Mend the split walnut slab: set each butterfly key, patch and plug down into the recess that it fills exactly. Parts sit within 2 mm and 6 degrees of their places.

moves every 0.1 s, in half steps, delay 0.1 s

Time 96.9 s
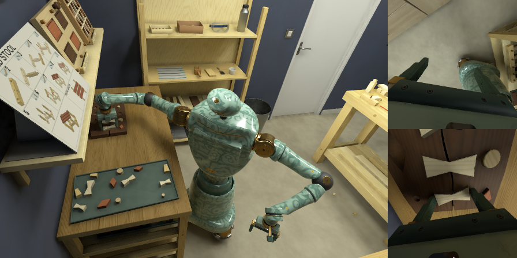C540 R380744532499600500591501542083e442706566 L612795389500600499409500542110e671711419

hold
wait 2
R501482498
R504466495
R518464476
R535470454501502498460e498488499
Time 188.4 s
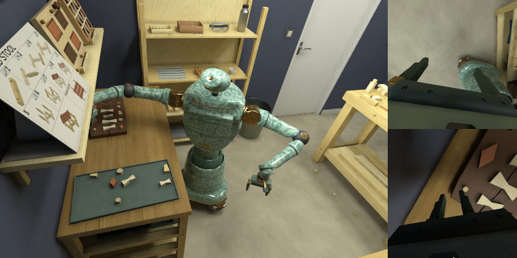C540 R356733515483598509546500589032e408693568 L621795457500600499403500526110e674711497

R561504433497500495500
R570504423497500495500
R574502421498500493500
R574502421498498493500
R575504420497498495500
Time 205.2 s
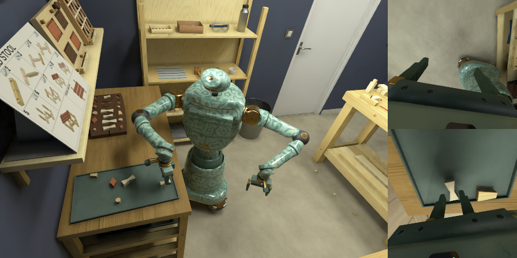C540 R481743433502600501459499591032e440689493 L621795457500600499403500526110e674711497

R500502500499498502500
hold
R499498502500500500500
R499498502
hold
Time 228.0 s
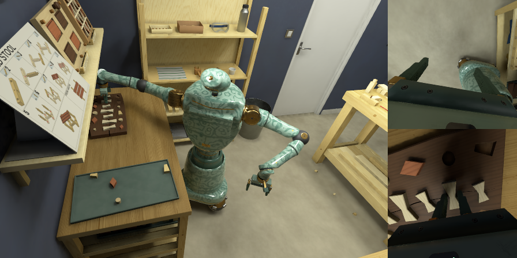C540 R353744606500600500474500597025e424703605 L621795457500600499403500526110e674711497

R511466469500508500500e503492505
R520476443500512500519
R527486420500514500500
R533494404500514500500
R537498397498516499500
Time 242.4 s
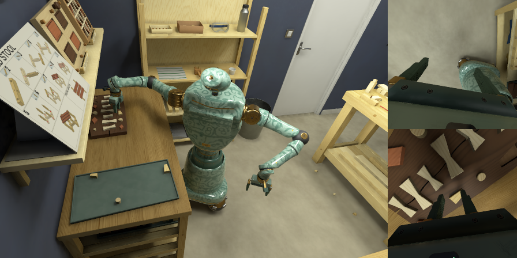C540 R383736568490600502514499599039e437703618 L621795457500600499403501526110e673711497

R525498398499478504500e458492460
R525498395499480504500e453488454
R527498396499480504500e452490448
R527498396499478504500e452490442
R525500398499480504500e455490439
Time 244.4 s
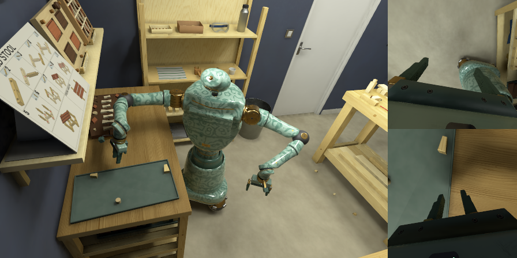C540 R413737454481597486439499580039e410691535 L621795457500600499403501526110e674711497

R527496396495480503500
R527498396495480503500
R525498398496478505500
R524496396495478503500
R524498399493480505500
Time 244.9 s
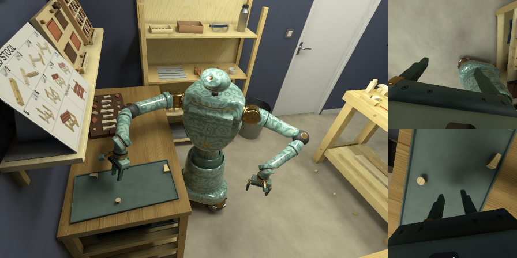C540 R421736425482596480424500566039e423692510 L621795457500600499403501526110e674711497

R523502406493480505500
R518508418495480503500
R511520441495480503500
R505526464495480503500
R498520485495486503500
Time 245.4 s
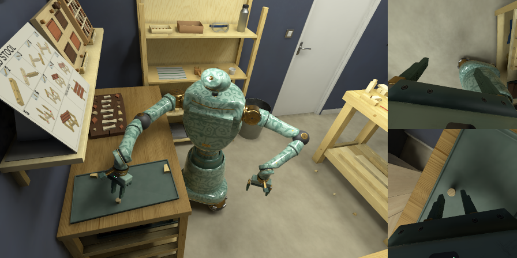C540 R427740404485595473413500550039e443693491 L621795457500600499403500526110e674711497

R497512495496494502500
R497506500
hold
hold
hold
hold
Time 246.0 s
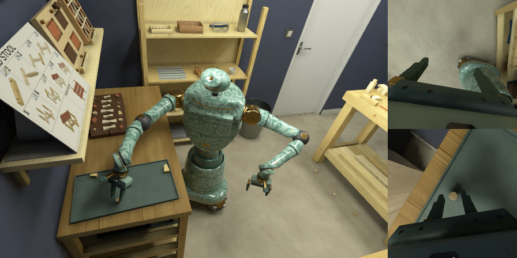C540 R427743402485594470411501546039e444695491 L621795457500600499403500526110e674711497

R500510500500498500500
R500520500
R500522500
R499518502
R500514503
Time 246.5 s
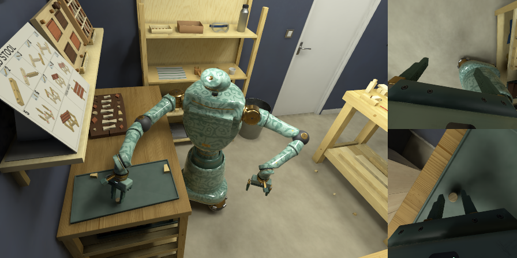C540 R427747402485594470411501545039e444697491 L621795457500600499403500526110e674711497

hold
R500502500
hold
R500498500500500500461
hold
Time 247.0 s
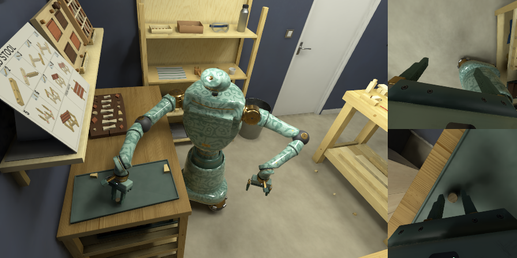C540 R427749402485594470411501545034e444698491 L621795457500600499403500526110e674711497

hold
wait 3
R500482503
R500462503e496476502
R498442509
R492434522500502500500
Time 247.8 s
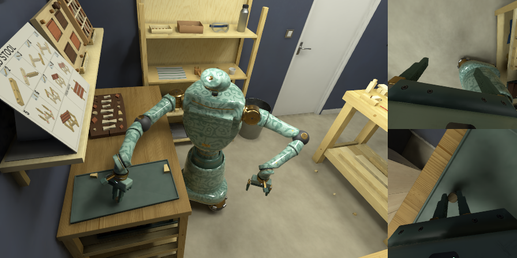C540 R427745402485594470411501545022e443696491 L621795457500600499403500526110e674711497

R478440550500508500500
R463458579501514498500
R454478595501518498500
R452492601501518498500e423494589
R453500602501518498500
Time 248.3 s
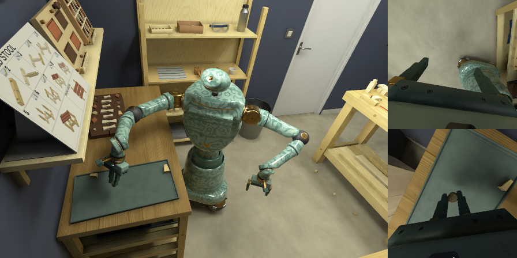C540 R419731417482594471415500553022e427691505 L621795457500600499403500526110e674711497

R453502605501518498500
R452502604501518498500
R452502604503518500500
R453502602503518500500
R452502601501518498500
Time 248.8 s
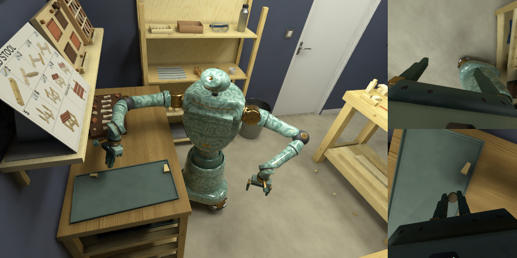C540 R406731445478594474425500566022e412691531 L621795457500600499403500526110e674711497

R450502603501520498500
R452502604501518498500
R452500604501518498500
R453500602501518498500
R452502604502520501500
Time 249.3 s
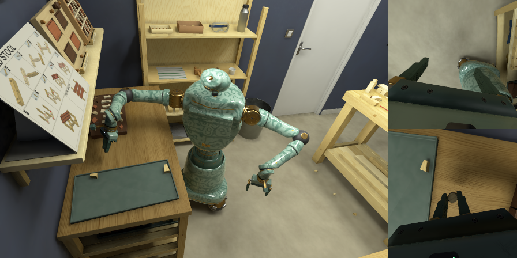C540 R393731473474594478438501578022e407693556 L621795457500600499403500526110e674711497

R453500602502518501500
R453500602501518498500
R453500602501518498500
R452500601500518500500e521510574
R453500600500518500500e524510566
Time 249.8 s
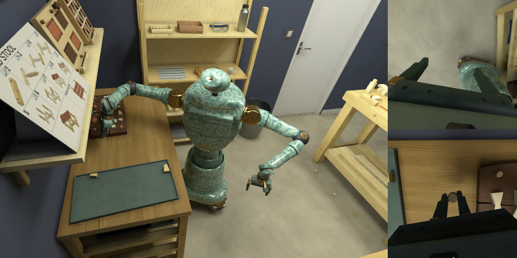C540 R380731501471594484452500588022e411694579 L621795457500600499403500526110e674711497

R453502602502518501500e526514562
R455502601502518501500e527510555
R455500601500518500500e528508551
R455500601500518500500e527510545
R455498601500518500500
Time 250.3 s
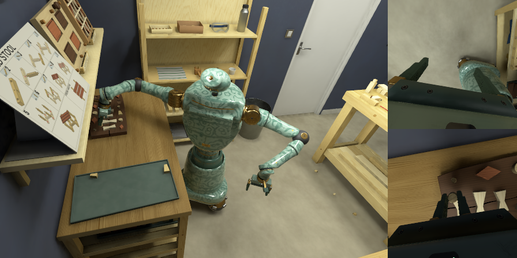C540 R367732529468594489468500595022e418697597 L621795457500600499403500526110e674711497

R455498601502518501500
R453500602502518501500
R453500600500518500500e519510524
R455500601500518500500e512512516
R455500601502518501500e508510509
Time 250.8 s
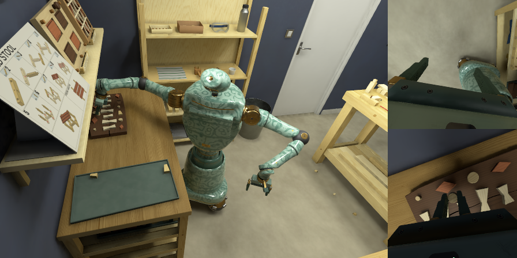C540 R354731556467594494484500599022e425699606 L621795457500600499403500526110e674711497

R455500601502518501500e506510505
R454500598502518501500e498504499
R455500601502518501500e495504493
R455500601502518501500
R458504591502518501500
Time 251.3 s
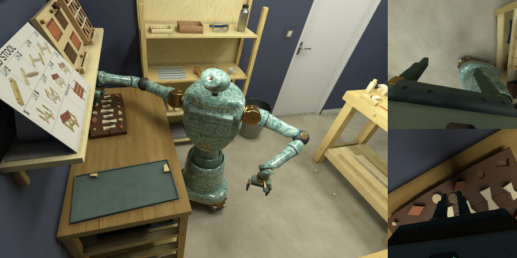C540 R341731584467594500501500600022e425701606 L621795457500600499403500526110e674711497

R463508579502520501500
R473516559503518503500
R483520535503516503500
R491516516502512501500
R496512505499508502500
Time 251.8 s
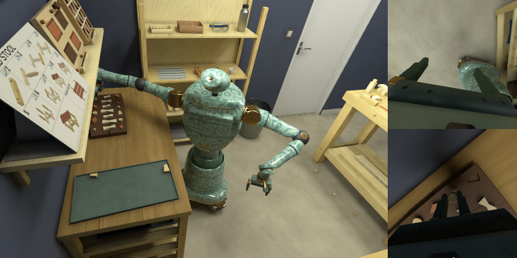C540 R333735603467594506518500598022e422700602 L621795457500600499403500526110e674711497

hold
hold
hold
hold
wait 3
R500508503
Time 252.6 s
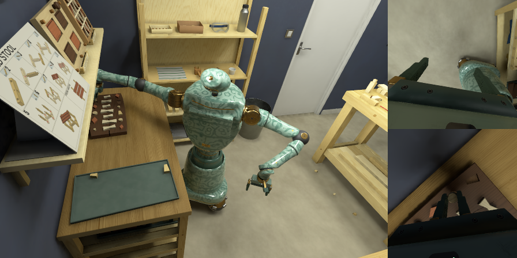C540 R333737603466594507521500598022e422700602 L621795457500600499403500526110e674711497

R500514503
R502514501
R500510500
R500510500
R500510500
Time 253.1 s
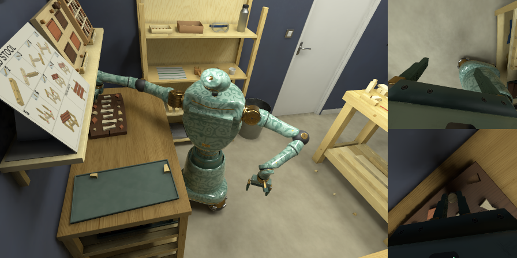C540 R332740604466594507521500598022e422702602 L621795457500600499403500526110e674711497

R500508500
R499510502
R499510502501500498500
hold
hold
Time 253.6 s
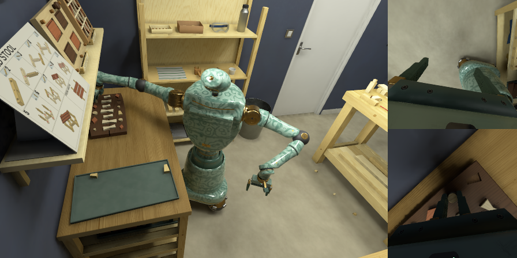C540 R333741604466594507521500598022e422702603 L621795457500600499403500526110e674711497

hold
R499512502
R497518500
R497520500
R497522500
R496522502
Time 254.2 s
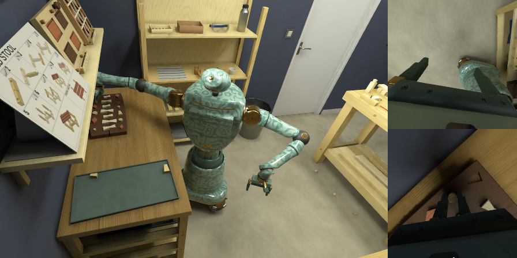C540 R333742603466594508521500598022e422702602 L621795457500600499403500526110e674711497

hold
R497514500
R497508500
hold
hold
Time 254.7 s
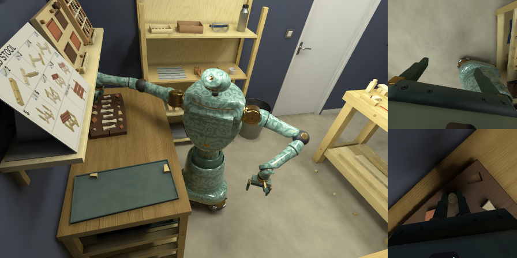C540 R333743604466594508521500598022e422703603 L621795457500600499403500526110e674711497

R500504500
R500502500500500500510
R500500500500500500509
hold
hold
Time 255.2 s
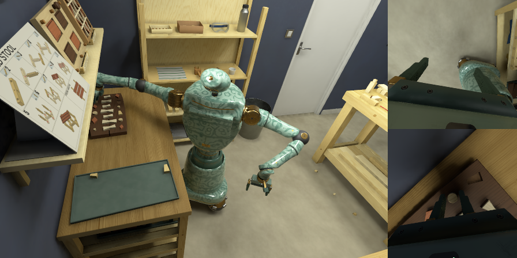C540 R333743604466594508521499598032e423703603 L621795457500600499403500526110e674711497

hold
hold
R500486500
R500476500
R496480502
R493490502
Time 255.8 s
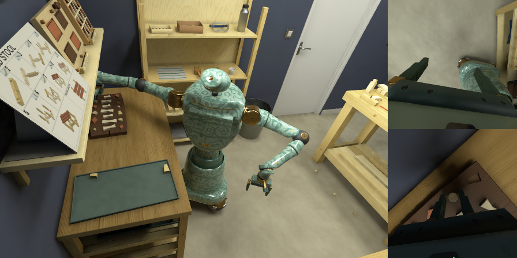C540 R332740603466594508521500598031e422701603 L621795457500600499403500526110e674711497

hold
R499500502
R499500502500500500469
hold
hold
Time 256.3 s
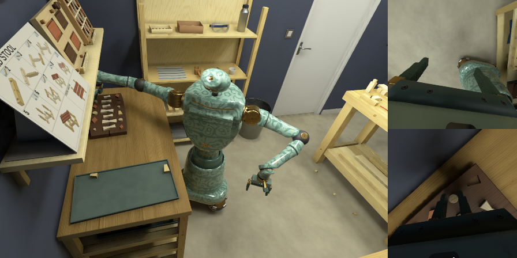C540 R331739604466594508521500598010e421701601 L621795457500600499403500526110e674711497

hold
hold
R502504501
R502508501
R499512502
R497516500
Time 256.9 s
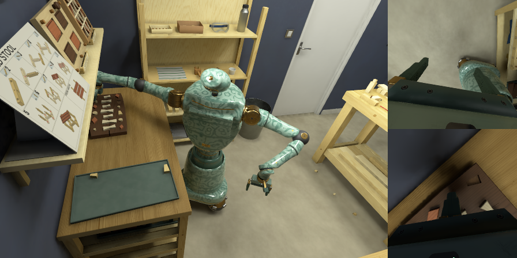C540 R331740604466594508521500598000e421701601 L621795457500600499403500526110e674711497

R497520500
R496524502
R496526502
R496524502
R497516503
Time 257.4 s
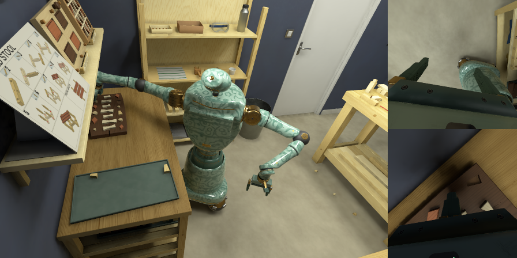C540 R331741604465593508521500598000e421701601 L621795457500600499403500526110e674711497

R499506502
R500504500
hold
hold
R500488497
R506474490
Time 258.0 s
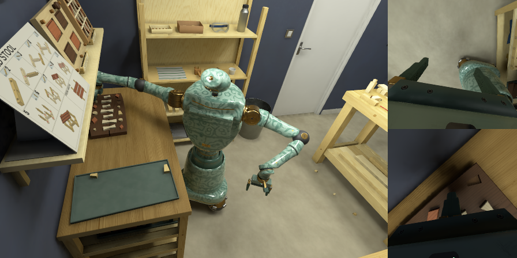C540 R331741604466594508521500598000e421701601 L621795457500600499403500526110e674711497

R522474469498498499500e509506514
R540484448498496496540
R553494430500494494540
R562498419500494494540
R566500415498494493525
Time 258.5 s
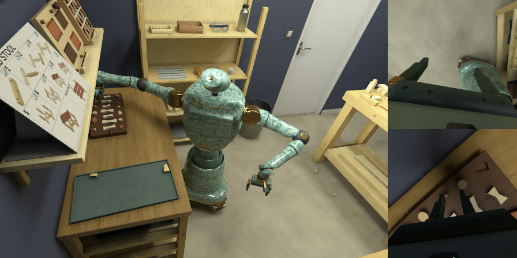C540 R339736593468594506518499598040e425702606 L621795457500600499403501526110e674711497

R566500412498492493500e514496515
R566500412498492493500e506492508
R566500412498494493500e500484503
R565500413498494493500e494486495
R566500412498494493500
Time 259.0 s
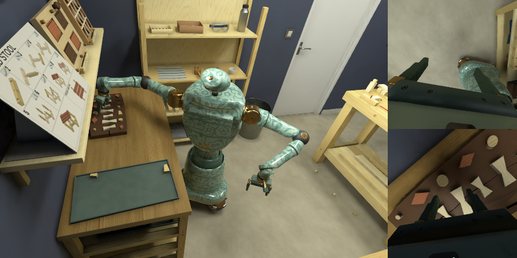C540 R357736569472596504512499599065e428699610 L621795457500600499403501526110e674711497

R566500409498494493500
R567500410498492493500
R566500412500492494500e477484472
R566500412500494494500e472488465
R565500410500494494500e469486457
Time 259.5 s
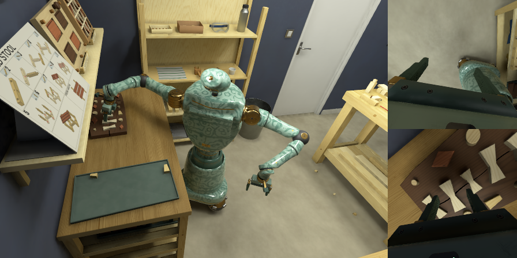C540 R375736545476597502506499600065e424695606 L621795457500600499403501526110e674711497

R566498412498494493500e468490454
R566500412498494493500e466494444
R566500412500492494500e466496439
R565500413500492494500e467498431
R566498412500494494500e468504421
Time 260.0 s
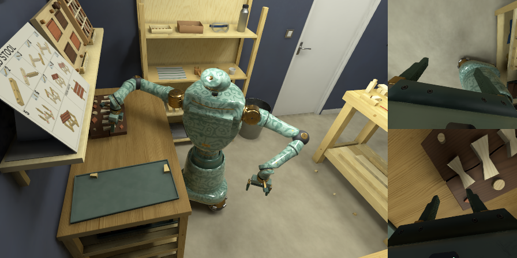C540 R393736521481598501500499600065e415692592 L621795457500600499403501526110e674711497

R565498413500494494500
R565500413500494494500
R565500416500494494500
R569498417498492496500
R575498422498492496500
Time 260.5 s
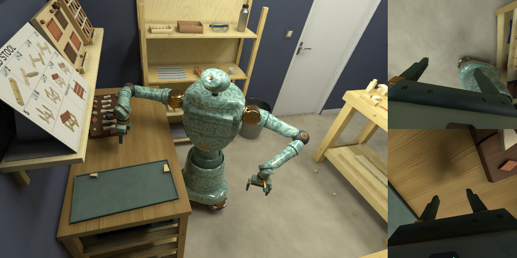C540 R411736497486599500494499600065e408694568 L621795457500600499403501526110e674711497

R580498426500494494500e499502409
R584500430500494494500
R588498436501494496500
R591498444501494496500
R594498449500494494500
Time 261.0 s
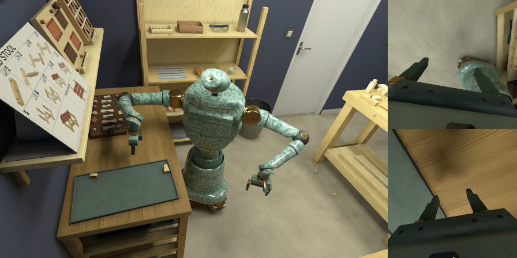C540 R433736477490600500488499599065e409695542 L621795457500600499403501526110e674711497

R599500453500492494500
R598500458500492494500
R601500460500494494500
R598500461500494494500
R592504464500494494500
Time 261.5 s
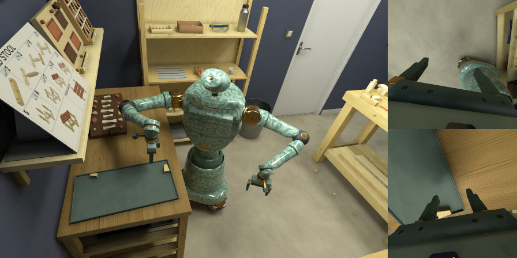C540 R460736465495600500482499598065e417694519 L621795457500600499403501526110e674711497

R580512469500494494500
R555522479500494494500
R532528488500494494500
R515524495500494494500
R504514498
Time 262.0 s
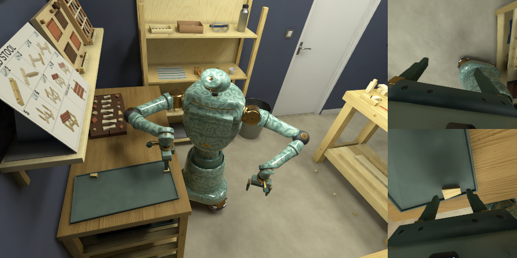C540 R479741457499600501476499597065e426697505 L621795457500600499403500526110e674711497

R500506500500498497500
R499500502
R499498502500500500500
hold
hold
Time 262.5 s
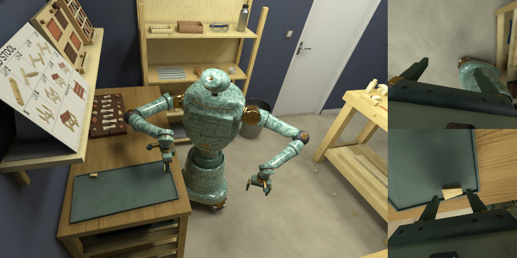C540 R479743457501600501474499597065e426699505 L621795457500600499403500526110e674711497

R500510503
R500520503e502522501
R500524500
R500520500
R499514502
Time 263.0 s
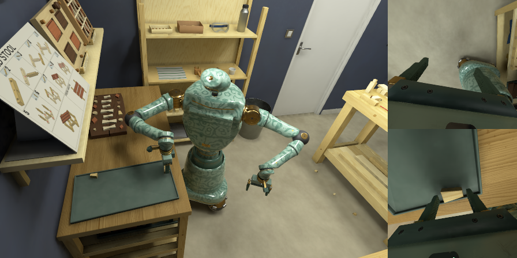C540 R479747457501600501474499597065e427702506 L621795457500600499403500526110e674711497

R500508503
hold
hold
R500498500500500500460
R500498500500500500460
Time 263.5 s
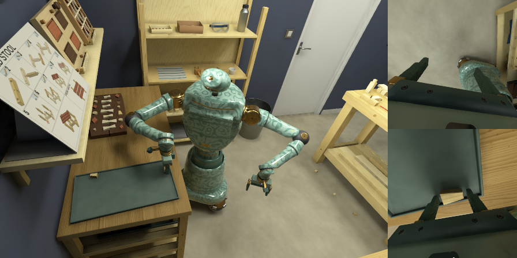C540 R479749457501600501474499597065e427704506 L621795457500600499403500526110e674711497

R500498500500500500460
R500498500499500502490
R499500502499500502490
R500500503500500500490
hold
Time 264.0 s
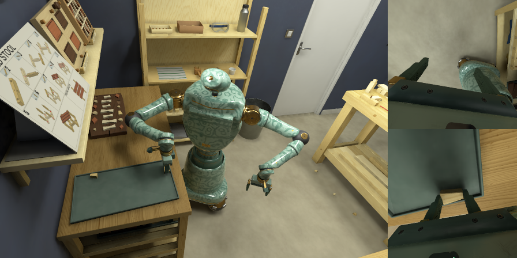C540 R479749457500600501474500597049e427704506 L621795457500600499403500526110e674711497

hold
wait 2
R500482500
R499462502
R493444508
R485436514500502500500
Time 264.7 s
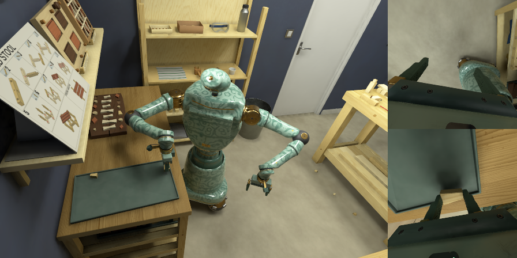C540 R479743457501600501474499597049e427701506 L621795457500600499403500526110e674711497

R468444525500510500500
R450460539500520500500
R438478547501528498500
R437492548501534498500
R435498550502536501500
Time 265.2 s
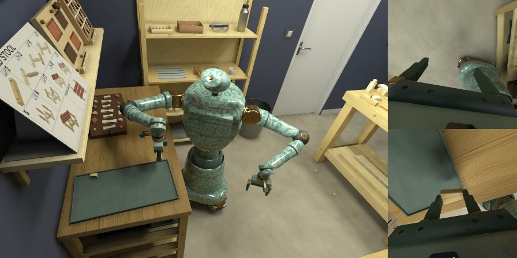C540 R467732466501600500491500600049e419691516 L621795457500600499403500526110e674711497

R437498548502536501500
R437498548500538500500
R437500548500536500500
R435500550502536501500
R435500550502538501500
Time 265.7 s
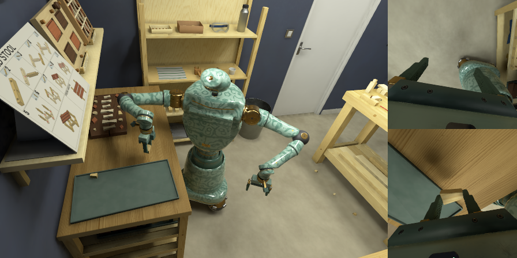C540 R450732479501600500526500597049e410691537 L621795457500600499403500526110e674711497

R437500548500536500500
R435500550500536500500
R437498551502538501500
R438498552502538501500
R440500554500536500500
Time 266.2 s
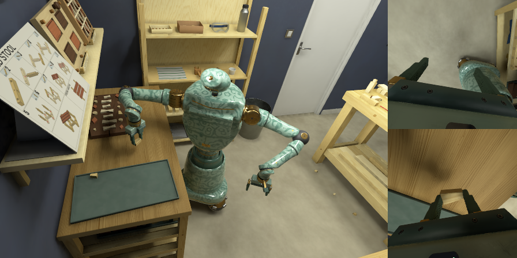C540 R432732493501600500558500581049e407692558 L621795457500600499403500526110e674711497

R443500556500536500500
R446500562502536501500
R451500563502536501500
R454500566500538500500
R457500568500536500500
